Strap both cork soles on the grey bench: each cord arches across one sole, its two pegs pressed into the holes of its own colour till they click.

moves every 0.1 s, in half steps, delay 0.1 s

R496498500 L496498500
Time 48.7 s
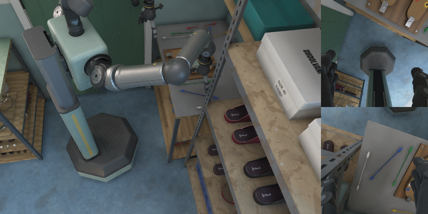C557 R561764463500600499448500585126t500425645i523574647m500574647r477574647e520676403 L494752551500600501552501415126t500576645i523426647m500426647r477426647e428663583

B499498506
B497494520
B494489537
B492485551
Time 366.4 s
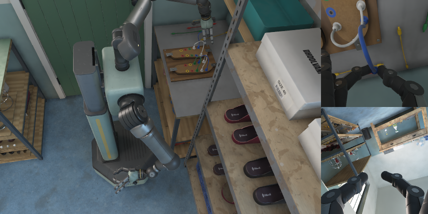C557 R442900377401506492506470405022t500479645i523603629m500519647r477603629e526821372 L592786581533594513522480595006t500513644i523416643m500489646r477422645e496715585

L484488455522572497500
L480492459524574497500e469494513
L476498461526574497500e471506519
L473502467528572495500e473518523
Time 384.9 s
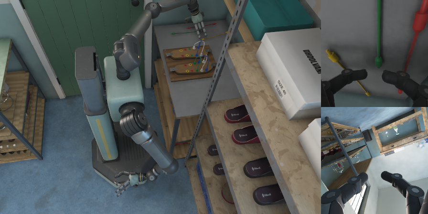C557 R442918377401506492506470405022t500479645i523603629m500519647r477603629e525839373 L590820632541591495494509599022t500521629i523398630m500481630r477398629e499752593

L498500500
L498504502
L496508502
L496508502500502500500
L498506502
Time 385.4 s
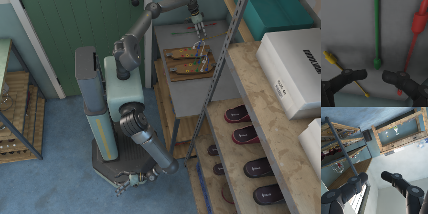C557 R442918377401506492506470405022t500479645i523603629m500519647r477603629e525839373 L590821633541591495494509599022t500521629i523398630m500481630r477398629e499753593

L500508500
L498508498
L498508498
L498508498
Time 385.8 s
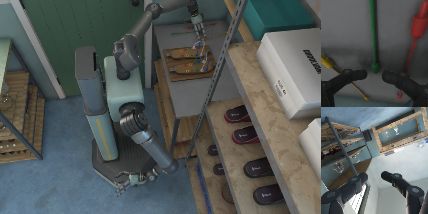C557 R442918377401506492506470405022t500479645i523603629m500519647r477603629e525839373 L590824633541591494495509599022t500521629i523398630m500481630r477398629e499754593

L498508498
L498508498
L498510498
L498510498
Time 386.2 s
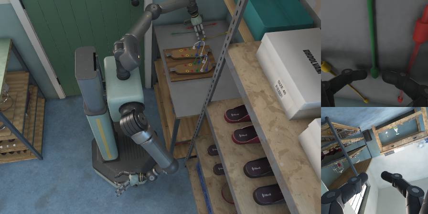C557 R442918377401506492506470405022t500479645i523603629m500519647r477603629e525839373 L590826633541591494495509599022t500521629i523398630m500481630r477398629e499755593

L498496498t500500501
hold
hold
hold
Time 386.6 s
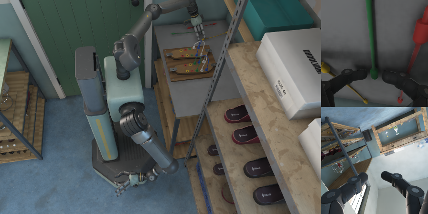C557 R442918377401506492506470405022t500479645i523603629m500519647r477603629e525839373 L590826633541591494495509599022t500521629i523398630m500481630r477398629e499755593

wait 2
L494498496
Lt500498500m500501500
L494500496t500495500m500504500
hold
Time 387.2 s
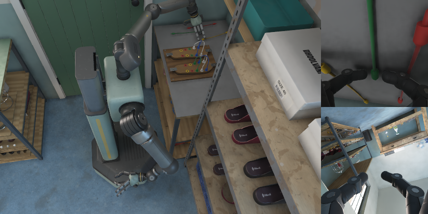C557 R442918377401506492506470405022t500479645i523603629m500519647r477603629e525839373 L590826633541591494495509599021t500520629i523398630m500482630r477398629e498755594

L498498498m500504500
Lt500497500m500504500
Lt500497500m500504500
Lt500497500m500504500
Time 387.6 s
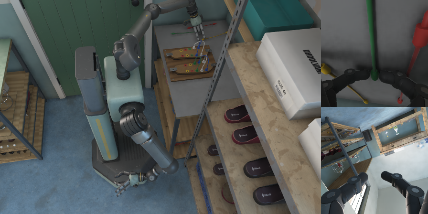C557 R442918377401506492506470405022t500479645i523603629m500519647r477603629e525839373 L589826633541591494495509599012t500516629i523398630m500486630r477398629e498755594

Lt500497500m500504500
Lt500501500m500501500
Lt500499499i500501501m500503498r500502502
Lt500498498i500504504m500504497r500506505
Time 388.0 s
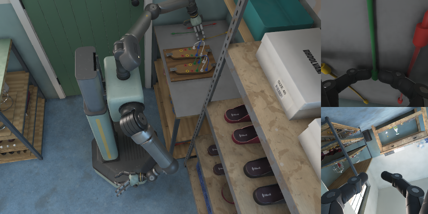C557 R442918377401506492506470405022t500479645i523603629m500519647r477603629e525839373 L589826633541591494495509599009t500515629i523398630m500488631r477398629e498755594

L498500498t500497498i500507506m500505497
L498500498i500507506m500505498r500506505
L498502498i500506505m500504499r500506505
Li500505504r500507505
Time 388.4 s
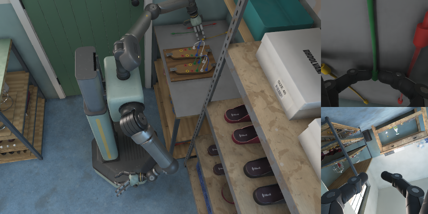C557 R442918377401506492506470405022t500479645i523603629m500519647r477603629e525839373 L589826633541591494495509599008t500514628i523403634m500489630r477404634e498756594

Lr500507505
Li500505503
Lr500505503
hold
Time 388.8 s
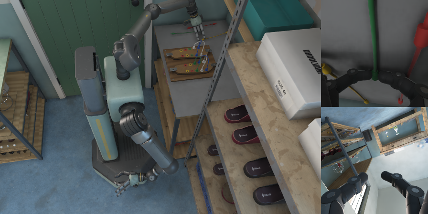C557 R442918377401506492506470405022t500479645i523603629m500519647r477603629e525839373 L589826633541591494495509599008t500514628i523405635m500489630r477411639e498756594

Lt500495498i500506504m500508496r500502501
Lt500487493i500507504m500519488
L498500498t500480485m500529475r500501500
L492482498506506498500t500476481i500507504m500533468r500503501
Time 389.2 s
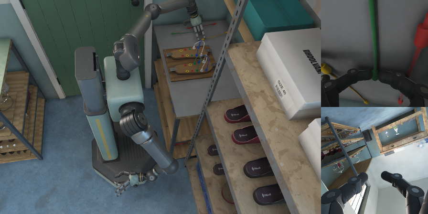C557 R442918377401506492506470405022t500479645i523603629m500519647r477603629e525839373 L589826633541591494495509599007t500514629i523406636m500490630r477413641e498756594

L486460495512516497500t500475480i500507504m500534468r500505502
L481436481520532495500i500506504r500506503
L477426467528546495500t500477482i500506503m500532473r500506503
L478428457534554495500t500480485i500507504m500529478r500506503
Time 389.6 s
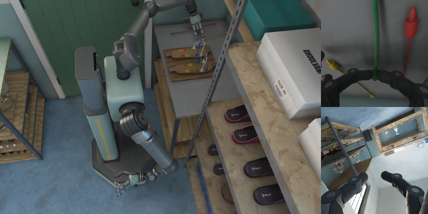C557 R442918378401506492506470405022t500479645i523603629m500519647r477603629e525839373 L587817630542591496512498599006t500513630i523413640m500489630r477419643e489750597

L482438451534558495500t500481486i500507503m500528479r500506503
L484444449534558495500t500479483m500530475r500503501
L484448447536560496500t500477480i500504502m500533470r500501500
L486450445536560496500t500475478m500535466r500499500e468478501
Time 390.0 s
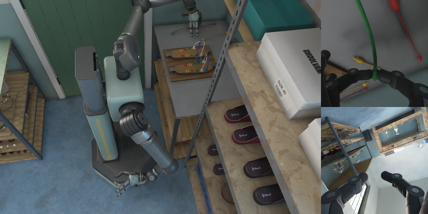C557 R442918377401506492506470405022t500479645i523603629m500519647r477603629e525839373 L583804620545589501552473581006t500513630i523420643m500490631r477424646e479746599

L486450445536558498500
L488450443536558498500i500501501r500499500
L488450443536558500500
L488450445536558500500
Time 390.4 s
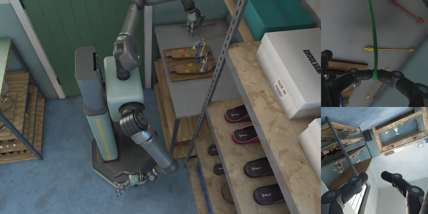C557 R442918377401506492506470405022t500479645i523603629m500519647r477603629e525839372 L581794608548588505579455541006t500513630i523422645m500489631r477423646e474742598

L490448446536558500500
L490450448536556500500
L492450448536556500500e495468488
L492456456530548501500
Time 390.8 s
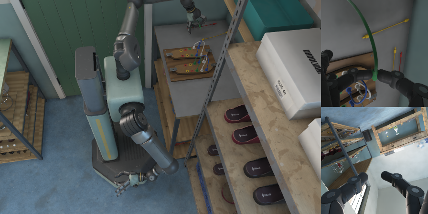C557 R442918377401506492506470405022t500479645i523603629m500519647r477603629e525839373 L579783597551586507586450491006t500513630i523422645m500489631r477423646e471737597

L494464464524538501500t500478481i500502501m500532472r500501500
L495476472518526499500t500480484i500506502m500529477r500505502
L497486482510516498500t500483487i500507503m500525482r500506502
L496492490504508500500t500487490i500505502m500520487r500504502
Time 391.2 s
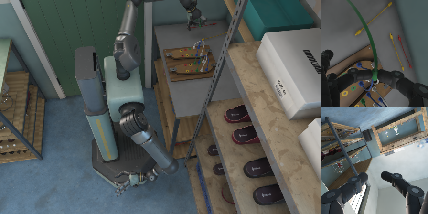C557 R442918377401506492506470405022t500479645i523603629m500519647r477603629e525839373 L578777591552585509581454463006t500513630i523424646m500490631r477424646e471734595

Li500499500m500519487r500499500
hold
Li500496498r500496498
hold
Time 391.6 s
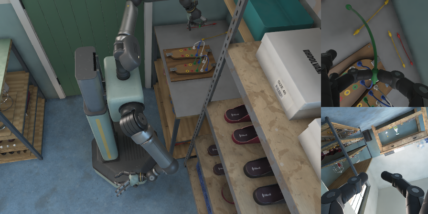C557 R442918377401506492506470405022t500479645i523603629m500519647r477603629e525839373 L578776589552585508579455459006t500513629i523426647m500489631r477426647e471733595

hold
L498498500i500498499r500498499
hold
hold
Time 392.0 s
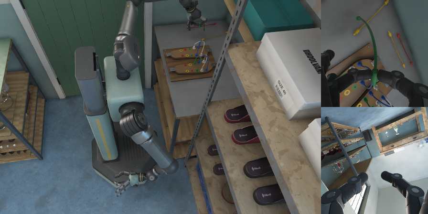C557 R442918377401506492506470405022t500479645i523603629m500519647r477603629e525839373 L578776590552585508579455459006t500513629i523424645m500489631r477423645e471734595

hold
hold
B500500505
B500500518
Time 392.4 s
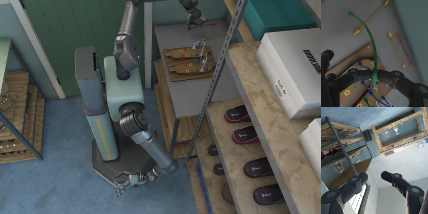C557 R442918377401506492506470405022t500479645i523603629m500519647r477603629e526839373 L578776590552585508579455459006t500513629i523424645m500489631r477423645e470734595

L498498500 B500499536
B499499550
B499499558
B499499557
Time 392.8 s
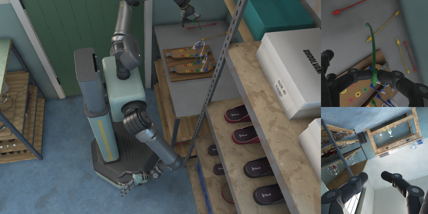C557 R452918377402506480517470406022t500479645i523603629m500519647r477603629e536839384 L561776604551585514584455469006t500513629i523424645m500489631r477423645e451734596

B499499551
B500500537
B500500520
hold
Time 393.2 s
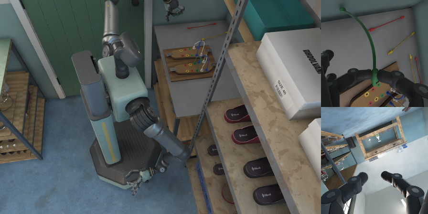C557 R462918377406507467530470409022t500479645i523603629m500519647r477603629e544839394 L540776617549585521587455480006t500513629i523424645m500489631r477423645e434734595

L500498496502500500500
hold
L498498498
hold
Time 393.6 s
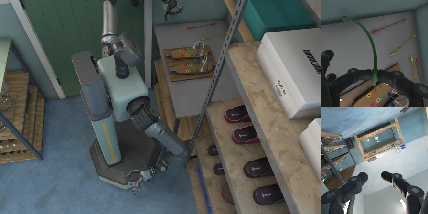C557 R463918377406506467530470409022t500479645i523603629m500519647r477603629e544839394 L540776617549585522587455480006t500513629i523424645m500489631r477423645e434734595

hold
hold
hold
L506498492504508490500
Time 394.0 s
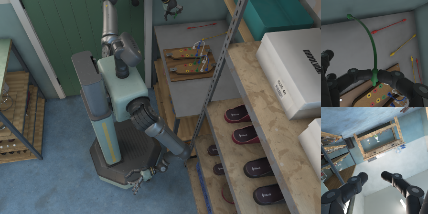C557 R462918377406506467530470409022t500479645i523603629m500519647r477603629e544839394 L540776617549585522587455480006t500513629i523424645m500489631r477423645e434734595

L517500483507516480500
L535504467511522470500e471560521
L556508450516526465500e481570523
L569514441520526465500i500499500m500521485e489562520
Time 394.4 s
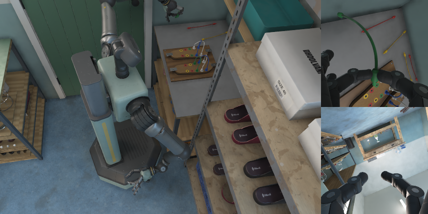C557 R462918377406506467530470409022t500479645i523603629m500519647r477603629e544839394 L546777612565574519575443466006t500513629i523424645m500489631r477423645e429745599

L571518439521524467500t500484488m500525481
L569530435529520473500t500482486m500528477
L563544435537516482500t500480484m500530473
L545560434542510494500t500478481m500533469
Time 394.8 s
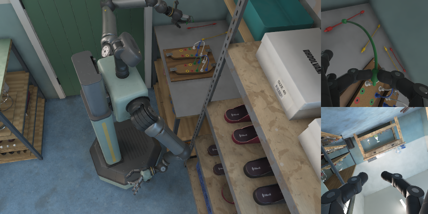C557 R462918377406506467530470409022t500479645i523603629m500519647r477603629e544839394 L560781601580557519557437447006t500513629i523422645m500490631r477423645e430751601

L527576435544504504500t500476479m500535465e566474497
L515578441544500508500t500477480m500534467e578470493
L510578444544500508500t500479483i500504501m500531473r500503501e592488494
L506568458540500508500t500482486i500507503m500527478r500507503e590498492
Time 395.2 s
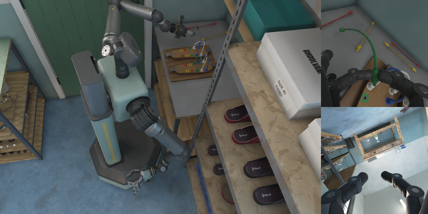C557 R462918377406506467530470409022t500479645i523603629m500519647r477603629e544839394 L567796587581549532554458427006t500513630i523422645m500490631r477423645e443746601

L503556472534500507500t500485489m500522484
L501538484524500505500t500488491i500502501m500519487r500502501
L498526490514500503500i500498499r500498499
L498514496i500496498r500495498
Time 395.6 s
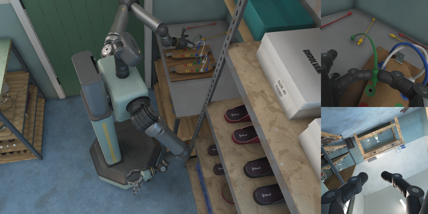C557 R463918377406506467530470409022t500479645i523603629m500519647r477603629e544839394 L568809581579543544556481419006t500513629i523428648m500490631r477428648e461746598

hold
Li500497499r500497499
hold
L498494498
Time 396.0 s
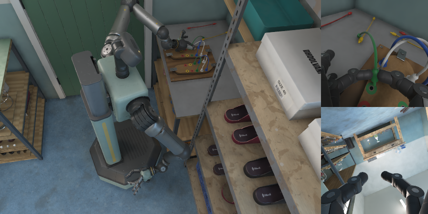C557 R462918377406506467530470409022t500479645i523603629m500519647r477603629e544839394 L568811581579543544556482419006t500513629i523424646m500490631r477424646e461746598

L500478500
L500458504
L503434512
L507416522
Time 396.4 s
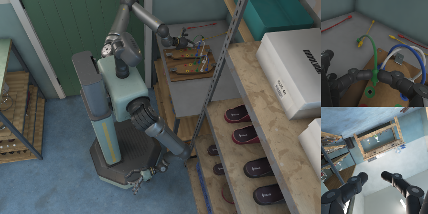C557 R463918377406506467530470409022t500479645i523603629m500519647r477603629e544839394 L569803582579543544556482419006t500513629i523423646m500490631r477424646e459743598

L513410533e476468491
L518412539e480472491
L524416543
L526426547
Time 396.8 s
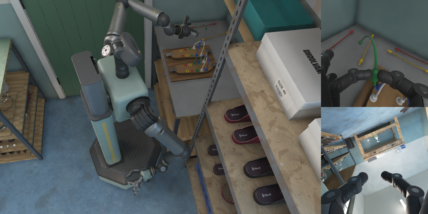C557 R462918377406506467530470409022t500479645i523603629m500519647r477603629e544839394 L573784590578543544556482419006t500513629i523423646m500490631r477424646e453738597

L526442545
L524456537
L519468527
L513480517
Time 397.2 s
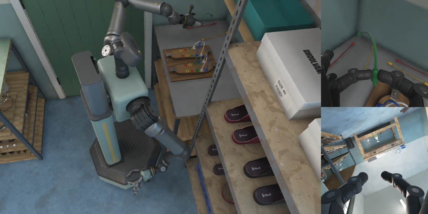C557 R463918377406506467530470409022t500479645i523603629m500519647r477603629e544839394 L578775598578543544556482419006t500513629i523423646m500490631r477424646e453737597

L506490508
hold
hold
L498498498
